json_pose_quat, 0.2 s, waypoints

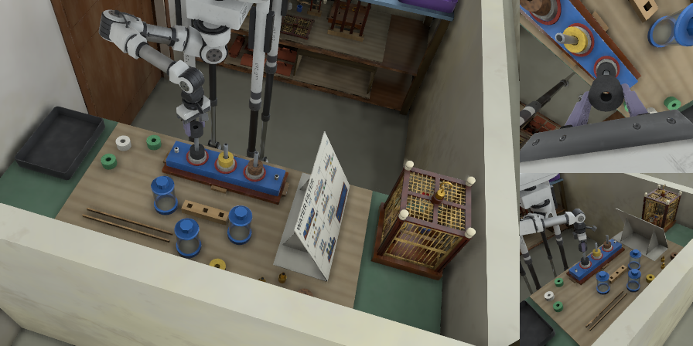R 557 49 233, 0 1 -100, 87 -50 0, 54. Base. Camera 1562 504 1446, -59 -12 -80, -29 96 7
{"arm": {"position": [0.557, 0.049, 0.233], "rotation": [0.003, -0.866, -0.500, -0.001], "gripper": 0.054}, "base": [0.000, 0.000, 0.000]}

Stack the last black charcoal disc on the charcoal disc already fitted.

{"arm": {"position": [0.557, 0.049, 0.226], "rotation": [0.004, -0.865, -0.501, -0.003], "gripper": 0.051}, "base": [-0.001, 0.000, -0.001]}
